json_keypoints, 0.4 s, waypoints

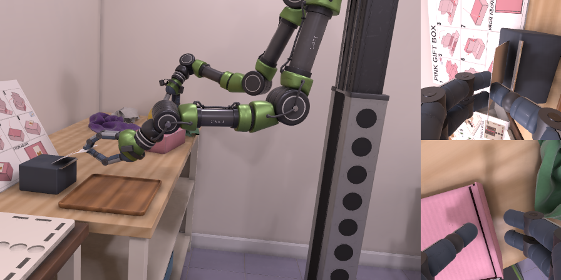R 586 -377 129, 20 -5 -98, -40 -92 -4, 26, tips 0 -22 146, 12 21 146, -12 21 146. L 684 322 122, 98 -5 -18, -18 0 -98, 0, tips 0 5 144, 12 -6 146, -12 -6 146. Base. Camera 312 1355 414, 4 -97 -22, -100 -6 8
{"right": {"points": [561.3, -371.0, 246.5, 594.8, -355.6, 130.0, 576.5, -397.7, 128.2], "thumb": [0.0, -22.2, 145.5], "index": [11.5, 21.2, 146.5], "middle": [-11.5, 20.6, 146.4]}, "left": {"points": [566.0, 328.6, 143.7, 682.1, 322.3, 112.3, 685.7, 322.2, 132.0], "thumb": [0.0, 5.5, 143.9], "index": [11.5, -6.0, 145.6], "middle": [-11.5, -5.7, 146.0]}, "base": [0.0, 0.0, 0.000]}

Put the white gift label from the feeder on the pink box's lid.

{"right": {"points": [562.2, -371.5, 246.0, 595.8, -355.8, 129.5, 577.3, -398.4, 127.7], "thumb": [0.0, -22.4, 145.6], "index": [11.5, 21.5, 146.6], "middle": [-11.5, 21.0, 146.5]}, "left": {"points": [519.3, 180.5, 162.9, 635.0, 167.8, 132.0, 638.5, 167.4, 151.7], "thumb": [0.0, -15.8, 130.2], "index": [11.5, 12.5, 136.0], "middle": [-11.5, 14.5, 135.4]}}
